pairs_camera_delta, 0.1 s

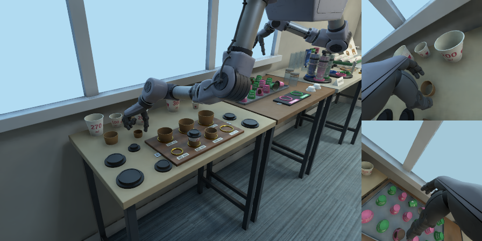R 450 -414 1391, 0 90 43, -64 -33 69, 96, tips 15 -12 123, 26 105 124, 5 106 125, -16 106 122, -40 102 103. L -191 31 1016, 0 90 44, 94 15 -31, 62, tips 15 -8 124, 24 -85 125, 5 -85 125, -11 -40 66, -27 -38 59. Base. Camera 514, 0 -90 -44

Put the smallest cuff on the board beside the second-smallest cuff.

L: position x=+0 y=+13 z=+6 grip=-8 thumb thumb_x=+0 thumb_y=-6 thumb_z=+0 index index_x=-1 index_y=+5 index_z=+0 middle middle_x=+0 middle_y=+5 middle_z=+0 ring ring_x=+0 ring_y=+0 ring_z=+0 little little_x=+0 little_y=+0 little_z=+0
